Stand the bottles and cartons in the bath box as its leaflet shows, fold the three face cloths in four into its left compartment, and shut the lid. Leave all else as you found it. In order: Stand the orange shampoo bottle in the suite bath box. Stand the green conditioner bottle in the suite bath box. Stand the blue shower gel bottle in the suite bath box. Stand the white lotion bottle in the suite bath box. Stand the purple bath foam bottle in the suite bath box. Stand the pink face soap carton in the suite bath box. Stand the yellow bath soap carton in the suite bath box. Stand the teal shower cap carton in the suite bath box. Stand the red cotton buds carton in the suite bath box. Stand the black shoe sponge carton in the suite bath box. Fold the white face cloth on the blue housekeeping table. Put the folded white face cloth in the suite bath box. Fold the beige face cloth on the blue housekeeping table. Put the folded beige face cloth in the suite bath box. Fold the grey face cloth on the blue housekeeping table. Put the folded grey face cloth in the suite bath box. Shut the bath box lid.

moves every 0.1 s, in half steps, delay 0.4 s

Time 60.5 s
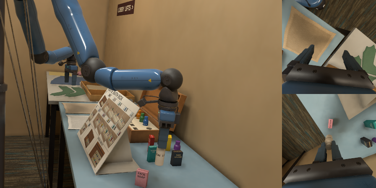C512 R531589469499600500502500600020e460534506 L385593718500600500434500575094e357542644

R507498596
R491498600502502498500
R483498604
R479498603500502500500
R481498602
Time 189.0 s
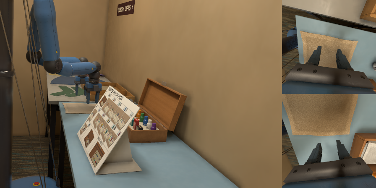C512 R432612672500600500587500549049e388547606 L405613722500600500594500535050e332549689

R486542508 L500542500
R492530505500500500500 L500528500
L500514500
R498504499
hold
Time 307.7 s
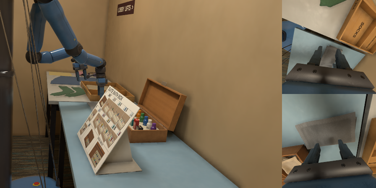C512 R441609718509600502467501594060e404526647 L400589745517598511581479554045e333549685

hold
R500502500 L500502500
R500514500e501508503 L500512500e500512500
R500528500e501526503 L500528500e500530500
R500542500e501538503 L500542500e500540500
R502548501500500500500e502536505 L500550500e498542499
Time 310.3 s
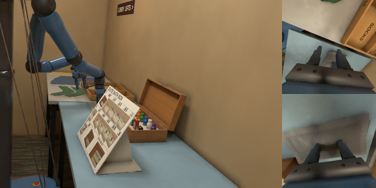C512 R440629718507600502467500594060e405538650 L400604745517598511581479555048e333564685

R499506497500500500494
hold
R499506497500500500494
hold
R499508497499500502504
hold
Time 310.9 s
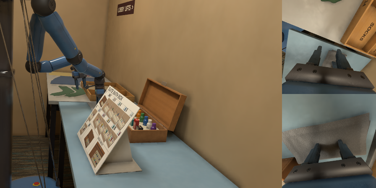C512 R440629718507600502467500594060e405538650 L400604745517598511581479555048e333564685

R499506497
R499506497500500500490
R499506497500500500504
hold
R499506496500500500495
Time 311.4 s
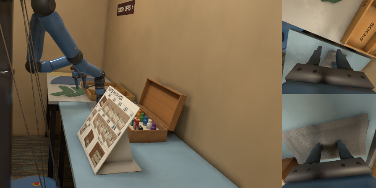C512 R440629718506600502467500594053e406537651 L400604745517598512581479555048e333564685

hold
hold
hold
R499508497498500499494
hold
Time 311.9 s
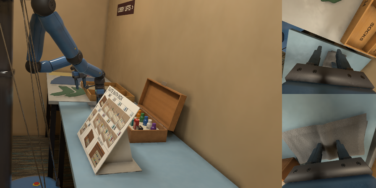C512 R440629718506600503467500594047e405537650 L400604745517598511581479555048e333564685

R499506497500500500494
hold
R499508496500500500497
hold
R499506496499500502494
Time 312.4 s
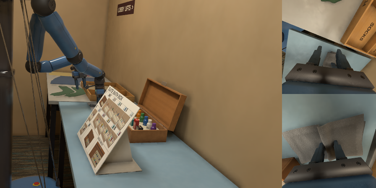C512 R440629718507600502467500594028e406537651 L400604745517598512581479555048e333564685

hold
hold
hold
R499506497498500499494
hold
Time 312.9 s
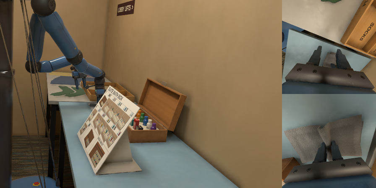C512 R440629718506600503467500594020e406537651 L400604745517598512581479555048e333564685

R499508497500500500497
hold
R499506496500500500495
hold
R499508496500500500497
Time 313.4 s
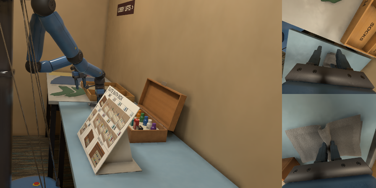C512 R440629718507600502467500594015e406537651 L400604745517598512581479555048e333564685

hold
R499506496498500499497
hold
R497508497500500500497
R497508497500500500504
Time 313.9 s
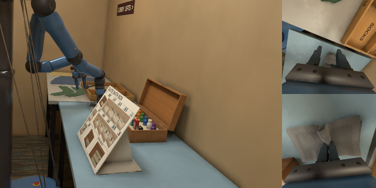C512 R440629718507600503467500594009e406537651 L400604745517598511581479555048e333564685

hold
hold
hold
hold
R499498496
R499488496
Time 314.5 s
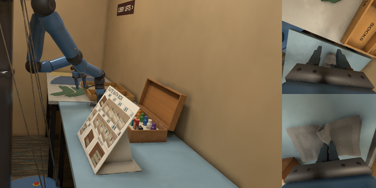C512 R440629718507600502467500594008e405537651 L400604745517598511581479555048e333564685

R499476497
R498462499
R501456498
R503452499499500502500
R510452497
R515450499499500502500
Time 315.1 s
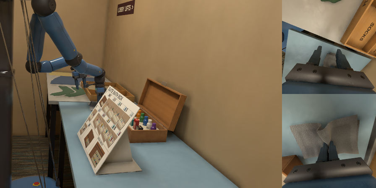C512 R440625718507600502467500594008e404540648 L400604745517598511581479555048e333564685

R518450498
R520450497497500503500
R522450497
R525450496499500504500
R532456493
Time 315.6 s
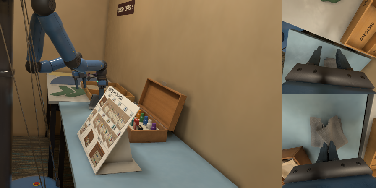C512 R442613718506600502467500594008e404543645 L400604745517598511581479555048e333564685

R543462488499500504500
R550466486
R554470486499500502500
R556472486499500502500
R557478484499500504500
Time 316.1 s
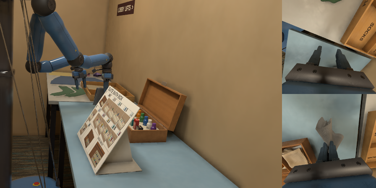C512 R449599717503600501467500594008e408540646 L400604745517598511581479555048e333564685

R556484486
R553490488
R552494487
R550494486
R539494491
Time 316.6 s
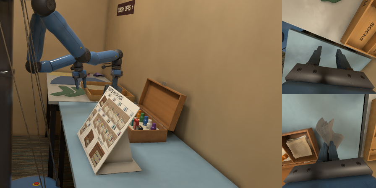C512 R464591713500600500467500594008e418534647 L400604745517598511581479555048e333564685

R528496493
hold
R503498499
hold
hold
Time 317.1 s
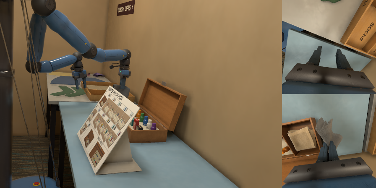C512 R477589709499600500467500594008e426526648 L400604745517598511581479555048e333564685

R500500500
hold
hold
hold
hold
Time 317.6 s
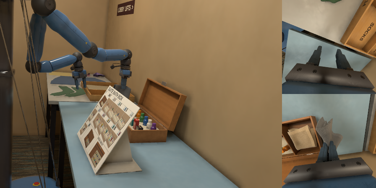C512 R479589709500600500467500594008e427525648 L400604745517598511581479555048e333564685

hold
hold
hold
hold
hold
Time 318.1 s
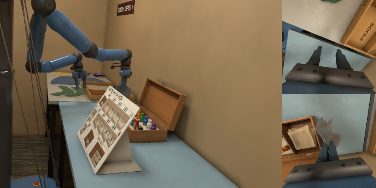C512 R479589709500600500467500594008e427525648 L400604745517598511581479555048e333564685

hold
hold
hold
hold
hold
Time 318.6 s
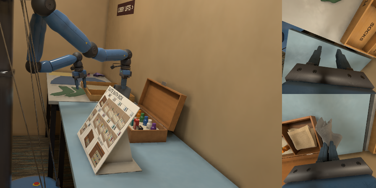C512 R479589709500600500467500594008e427525648 L400604745517598511581479555048e333564685

hold
hold
hold
hold
hold
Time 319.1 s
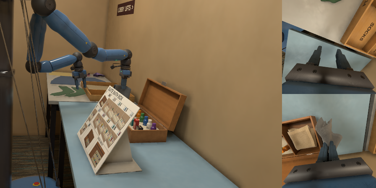C512 R479589709500600500467500594008e427525648 L400604745517598511581479555048e333564685

R503504492500502500500
R507508486500504500500
R513514477500504500500
R517518472500506500500
R516522468500506500500
R517522466500506500500
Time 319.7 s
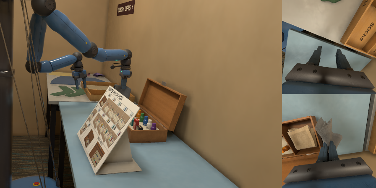C512 R479590708500600500467500594008e427526648 L400604745517598511581479555048e333564685

R517522466498506499500
R516520468498506499500
R514520467
R513520464500504500500
R514522462
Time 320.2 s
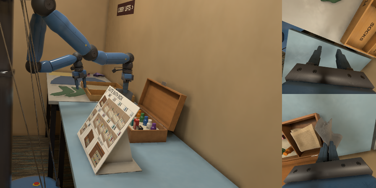C512 R483594702500600500471500596008e428529643 L400604745517598511581479555048e333564685

R513522464500502500500
R513520464501504498500
R512520466
R512518468
R512518468
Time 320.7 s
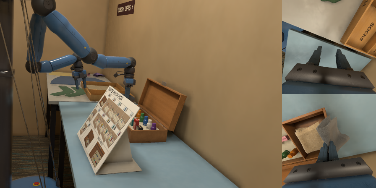C512 R488601691500600499475500597008e429533638 L400604745517598511581479555048e333564685

R512518468
R512520466
R512520468
R511518470
R510514472
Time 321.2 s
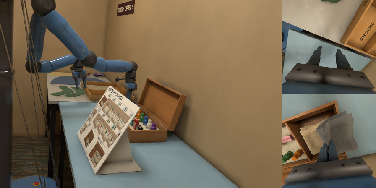C512 R491607682500600500477500597008e429537632 L400604745517598511581479555048e333564685

R510514474
R510514474
R508514473
R507512475
R507510475
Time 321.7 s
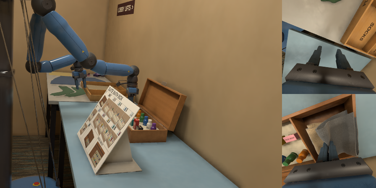C512 R494611674500600500477500597008e430539628 L400604745517598511581479555048e333564685

R507508481
R505506487
R503502492
hold
hold
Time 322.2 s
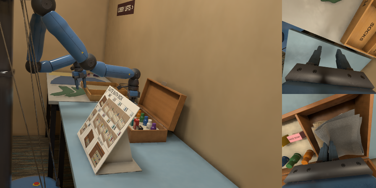C512 R497615666500600500477500597008e430541624 L400604745517598511581479555048e333564685

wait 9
R501500498500500500523
hold
hold
hold
hold
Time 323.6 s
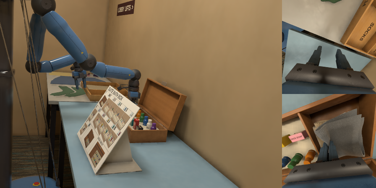C512 R497616665500600500477500597008e431541624 L400604745517598511581479555048e333564685

hold
R499496502
R499490502
R499480502
R500468500
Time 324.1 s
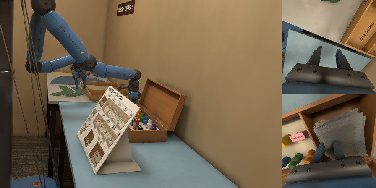C512 R498616664500600500477500597031e431541623 L400604745517598511581479555048e333564685

R498462499
R498460499
R497458503501500498500
R490456509500498494500
R484456515502496490500
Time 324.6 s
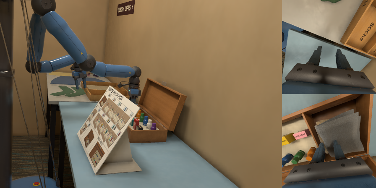C512 R498611665500600500477500597031e430542623 L400604745517598511581479555048e333564685

R478454520503496486500
R475454523504496484500
R474456525504496482500
R477462522504496484500
R482472515503498491500
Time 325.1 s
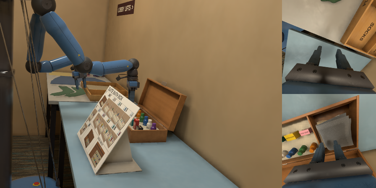C512 R495598667506600502475500597031e426545622 L400604745517598511581479555048e333564685

R490482509502498494500
hold
hold
hold
hold
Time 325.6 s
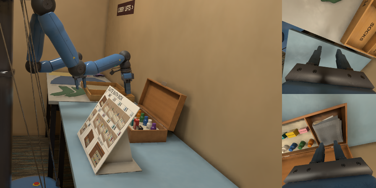C512 R489589672519598505472500596031e417550621 L400604745517598511581479555048e333564685

R506488494501500498504
R515476488502500494514
R525462484504498489500
R532452477505498487524
R537444475504498484500
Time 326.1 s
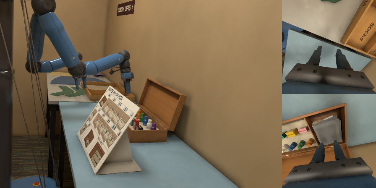C512 R489588673520598506472500596031e416551621 L400604745517598511581479555048e333564685

R539442474504498484514
R539444474505496487500
R540448472504496489505
R545454470503498492500
R550460469501500496504
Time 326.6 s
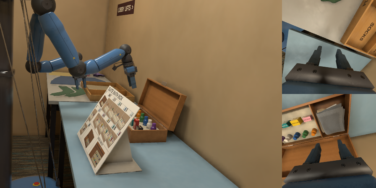C512 R497575667531594510470500595062e418551619 L400604745517598511581479555048e333564685

R552464468499500497500
R552464468499498497504
R552466468500498500500
R552468468
R550474474499500502500
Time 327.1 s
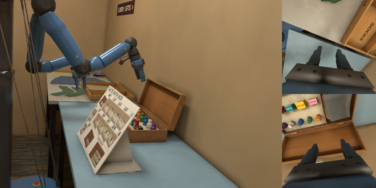C512 R508563660538592513468500595074e425547618 L400604745517598511581479555048e333564685

R550484480499500504500
R549492488499500504500
R548498492498500506500
R547500494498500506500
R543500492498500506500
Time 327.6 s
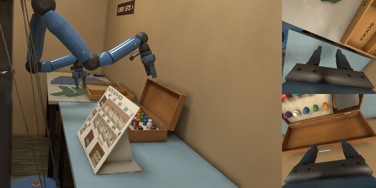C512 R523555651537592513467500594078e437539616 L400604745517598511581479555048e333564685

R534500495499500504500
R522500497499500504500
R511500500
hold
hold
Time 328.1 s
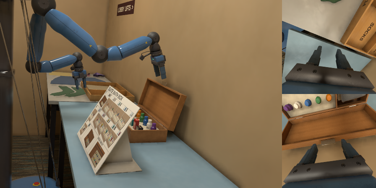C512 R536554649532594511467500594078e447528616 L400604745517598511581479555048e333564685

hold
R500504500
R502508501
R506514502
R508518503500500500497
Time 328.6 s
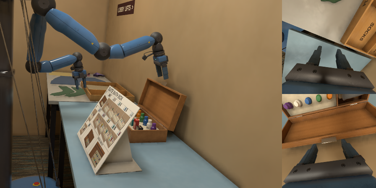C512 R539554648530595511467500594078e450524617 L400604745517598511581479555048e333564685

R506522502
R506522502501500498496
R506522502
R508520503
R506514502
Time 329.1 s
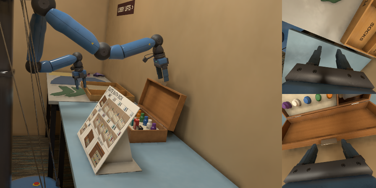C512 R541558649530595511467500594078e450523617 L400604745517598511581479555048e333564685

R504508501
R502504501
hold
hold
hold
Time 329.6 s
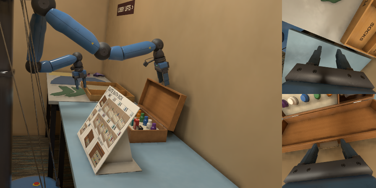C512 R542563650531595511467500594074e450523617 L400604745517598511581479555048e333564685

hold
R498500499500500500495
hold
R500498500
hold
R500500500500500500495
R500500500500500500495
R500498500500500500495
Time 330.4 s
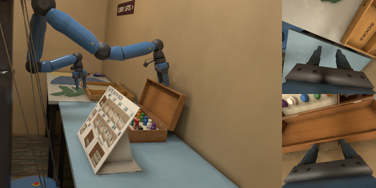C512 R542564650531594511467500594074e450523617 L400604745517598511581479555048e333564685

R500498500500500500495
R498500499500500500495
R498500499500500500495
hold
hold
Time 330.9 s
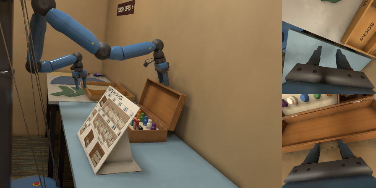C512 R543564650531595511467500594062e450523617 L400604745517598511581479555048e333564685

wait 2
R494498498
R487496495501500498500
R479494492501500496500
R473494492501500496500
R469494491502500494500
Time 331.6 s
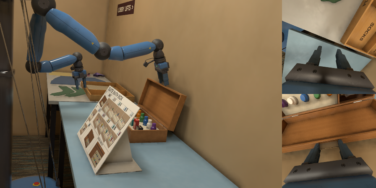C512 R543564649531594511467500594060e450523617 L400604745517598511581479555048e333564685

R467494490502500494500
R468496488501500496500
R470496489501500496500
R470498489502500494500
R469498491502500494500
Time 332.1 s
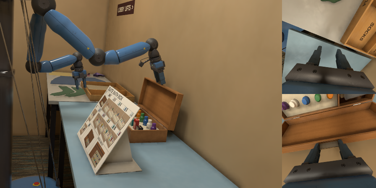C512 R537562648536593512467500594060e444532615 L400604745517598511581479555048e333564685

R469500491501500496500
R469500491501500496500
R469502491502500494500
R469502491502500494500
R472504490501500496500
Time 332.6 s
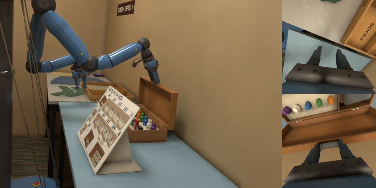C512 R528561644542590515467500594060e436541612 L400604745517598511581479555048e333564685

R474504490501500496500
R477504492501500496500
R484502496501500498500
hold
R498500499500500500500
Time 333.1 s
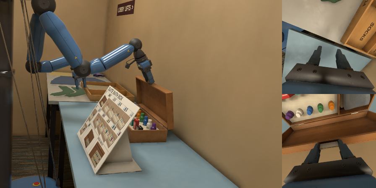C512 R520562642547587516467500594060e427548609 L400604745517598511581479555048e333564685

hold
hold
R492502497501500498500
R482504496501500496500
R469508491502500494500
R462512488503500492500
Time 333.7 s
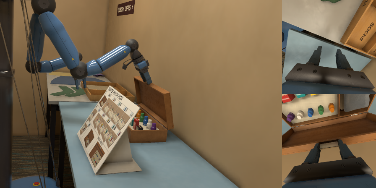C512 R518562641549586517467500594060e423551607 L400604745517598511581479555048e333564685

R458516487503500492500
R460518487503500492500
R462520488503500492500
R462522488503500491500
R462524488503500491500
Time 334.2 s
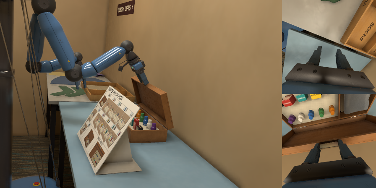C512 R512564639553583519467500594060e415556605 L400604745517598511581479555048e333564685

R464526489503500492500
R465528490503500492500
R467530490503500491500
R469530491503500491500
R470532489503500491500
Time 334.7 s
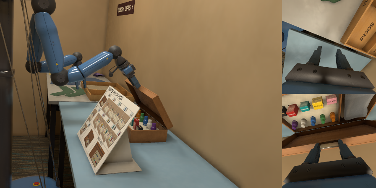C512 R502569635560577521467500594060e399562599 L400604745517598511581479555048e333564685

R472534490503500491500
R471536492503500491500
R473536492503500491500
R477538494503500492500
R479538492503500492500
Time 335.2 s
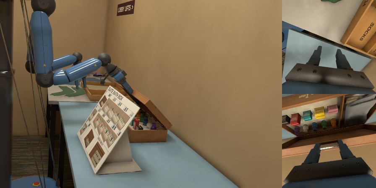C512 R492577632567570524467500594060e382565593 L400604745517598511581479555048e333564685

R479540492503500491500
R481540493503500491500
R483542494503500491500
R485542495503500491500
R487542495503500491500
